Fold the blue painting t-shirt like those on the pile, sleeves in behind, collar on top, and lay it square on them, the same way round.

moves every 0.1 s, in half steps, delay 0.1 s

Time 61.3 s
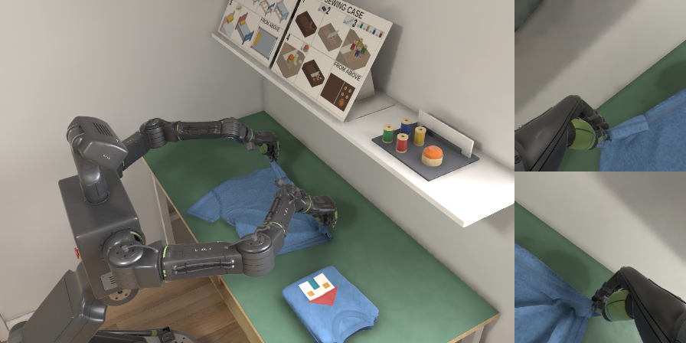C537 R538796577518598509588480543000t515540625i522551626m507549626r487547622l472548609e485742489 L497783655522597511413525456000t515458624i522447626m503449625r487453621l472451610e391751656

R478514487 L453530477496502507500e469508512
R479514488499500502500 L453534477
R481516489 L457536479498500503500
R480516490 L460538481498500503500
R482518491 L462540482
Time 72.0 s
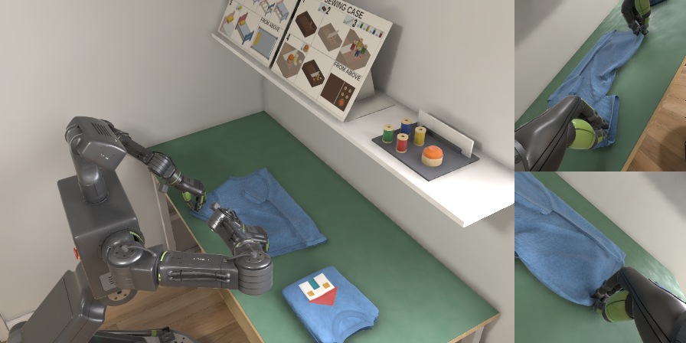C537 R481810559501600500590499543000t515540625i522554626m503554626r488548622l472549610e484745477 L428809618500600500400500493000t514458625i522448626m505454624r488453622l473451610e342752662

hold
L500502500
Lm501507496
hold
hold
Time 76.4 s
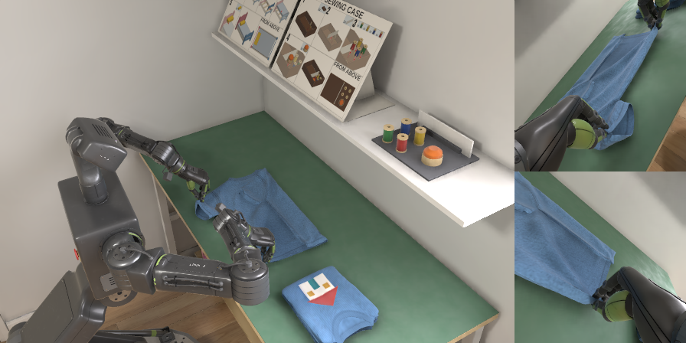C537 R486803550500600500590500544000t515542624i522555627m503552625r488548622l472549610e482740466 L433798622500600500400500492000t513457624i522447626m503455623r488453622l473451610e344750663

R513478505 L533452515500498500500e527484505
R513480505 L535454516500496500500
R515480507 L536456517501496498500
R517484506 L540460519501496498500
R521482508 L545460522500494500500
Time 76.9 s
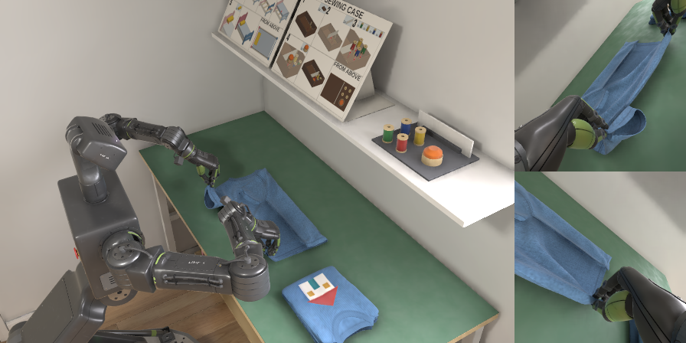C537 R490798552500600500590500543000t515542624i522555627m503552625r488548622l472549610e482737466 L443786627500600500401500489000t513457624i522447626m503455623r488453622l473451610e353748664

R522484511 L549462523500492500500
R523484512 L553466525500492500500
R523486509 L555472526501492498500
R523490509 L553480525501492498500
R523498509 L551496524503492499500
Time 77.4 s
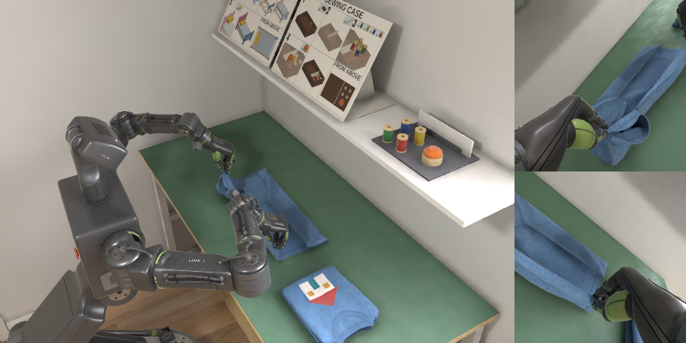C537 R497795556500600500590500543000t515542624i522555627m503552625r488548622l472549610e482736468 L457777634500600500402500482000t513457624i522447626m503455623r488453622l473451610e365746664

R523504509 L553508525503492499500
R522508511 L553522525500492500500
R523508512 L553528525500492500500
R522510511 L551530524501492498500e537510489
R519512507 L548530522501494498500e534506490
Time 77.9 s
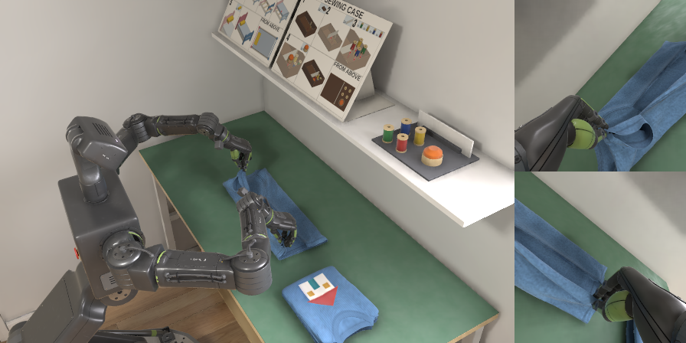C537 R504797559500600500590500544000t515542624i522555627m503552625r488548622l472549610e483737471 L472782641500600500403500475000t513456624i522447626m503455623r488453622l473451610e377748661

R517512506 L540534519501496498500
R515514507 L535534516501496498500
R513512505 L531532514501496498500
R511514504 L528536512
R511514504e502502513 L528536512500498500500
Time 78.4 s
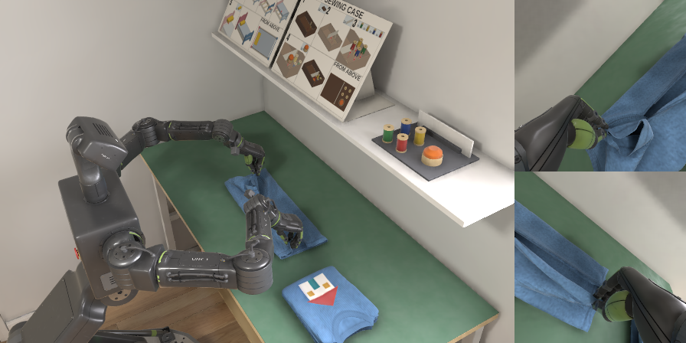C537 R508801561500600500590500544000t515542624i522555627m503552625r488548622l472549610e484740473 L483792647500600500404500471000t513456624i522447626m503455623r488453622l473451610e385752659

R511514504 L528534512500496500500
R510512503 L524532510
R508510502 L520526510501498498500
R506506501 L515518507
R503502502 L507510504
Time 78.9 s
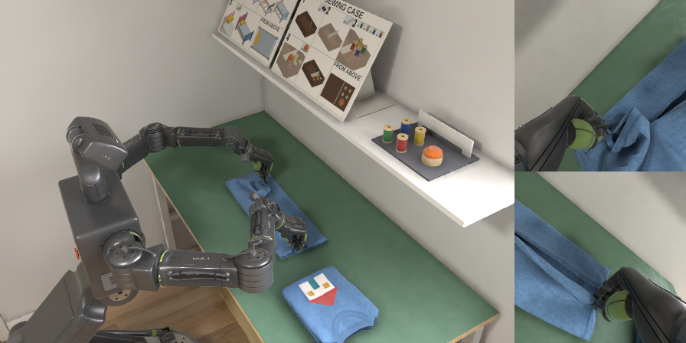C537 R511805562500600500590500543000t515542624i522555627m503552625r488548622l472549610e484741476 L490801650500600500405500470000t513456624i522447626m503455623r488453622l473451610e391756656

R500500500
hold
hold
Rt504534481 L503498499t506466482i497524489m502506497l500499500
R500500500t503521490i498487494m501499498r499507501l499506500 L506500501t504480490i498513494m501498499r499492501l498493501
R502500501t500496499i499505499m501512500r499518501l499517501 L509502501t502505499i499492500m499483503r499484501l498484501
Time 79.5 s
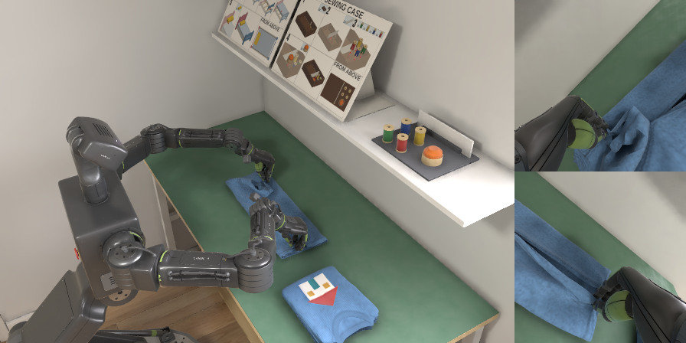C537 R512805563500600500590500543000t515542624i522555627m503552625r488548622l472550610e484741476 L491803650500600500405500469000t513456624i522447626m504455624r488453622l473451609e392757655

R502500501t500480500i499516499m501518500r499522500l500525500 L508502502t502520501i499482499m499477502r499474501l499478500
Rt500476500i498517499r501515500l501518499 L506498501t502526502i499482500m500482502r501483499
R503498499t500480501i499515499m500512501r501508499 L504496500t501521501i500485499m501487500r501490499l501492499
R503496499t500493500i500506499m500505500r501505499l501503499 L505496499500500500500t500508499i500494499r501497499l501495499
R502496501i500501500 L504496500t500501499i500499499
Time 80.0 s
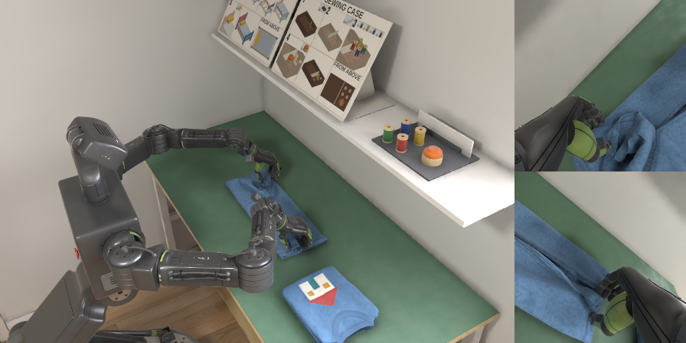C537 R513806563500600500590500543037t515520624i521573625m504572625r488570622l472573609e484742476 L493803651500600500405500469036t515480625i521428626m504430626r488428622l471429610e394757654

R502496501 L504494500t500499500l501497500
R502494501 L504494500
R500490500500498500500 L505490499
R499486497500496500500 L505486496500502500500
R499480495500492500500 L504478493500506500500
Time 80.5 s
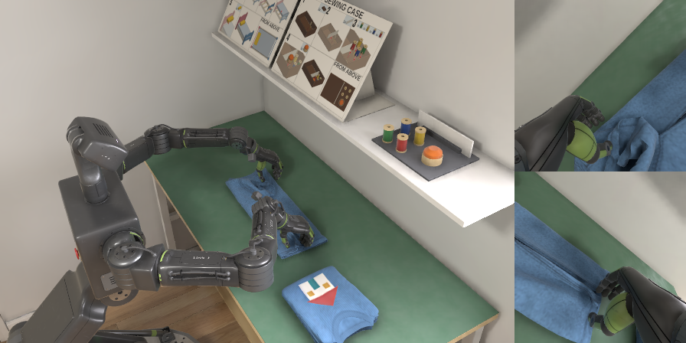C537 R513805563500600500590500544037t515521624i521573625m504573625r488573622l472575609e484741477 L495802651500600500405500470037t515479624i521427625m504428626r488427622l473425609e395756653

R497472493500490500500 L505470491500508500500
R495464492500488500500 L507462488500508500500
R492460490500486500500 L507456485500510500500e509478496
R493462491500486500500 L504460486500510500500e511476497
R495468492500488500500 L504466489500508500500
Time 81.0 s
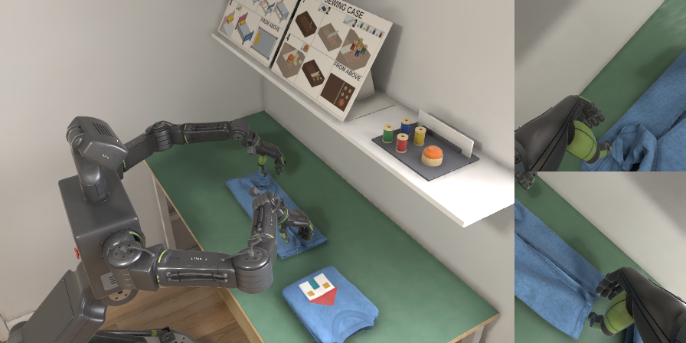C537 R512796562500600500584500554037t515521624i521573625m504573625r488573622l472575609e483738473 L497793649500600500403500477036t515479624i521427625m504428626r488427622l473425609e397753653

R494478494500492500500 L503478490500506500500
R498484496500494500500 L503482495
R499492497 L499490497
hold
hold
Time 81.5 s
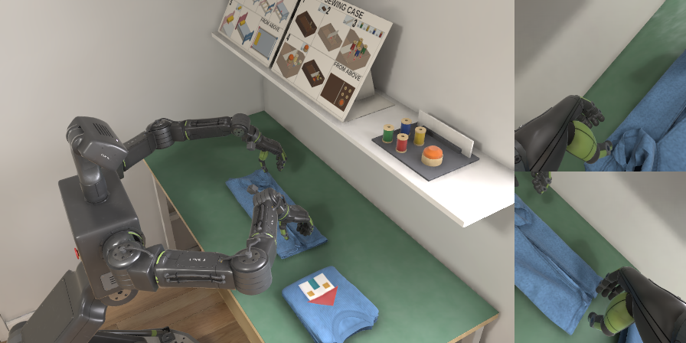C537 R512792561500600500581500559037t515521624i521573625m504573625r488573622l472575609e483736470 L498788647500600500402500481036t515479624i521427625m504428626r488427622l473425609e399750652

hold
hold
hold
R497498501
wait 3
R496498500 L496498500 B501500499
R492498502 L487498502 B503501496
